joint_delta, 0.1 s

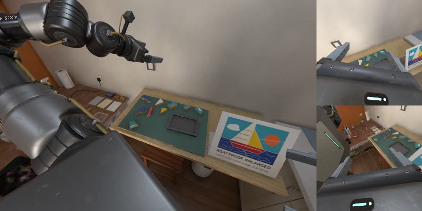R joints 133 51 -123 144 -2 13 -78, 324 -60 1398, -9 91 -41, 100 9 0, 110. L joints 33 118 -4 144 -49 -18 -50, 439 456 1471, 93 6 -36, -5 -96 -28, 110. Torso joints 929. Base. Camera 108 61 1631, 51 54 -67, 73 -69 0

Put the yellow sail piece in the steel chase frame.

R499499500497500502499500 L494500503497501499499500 B502500500
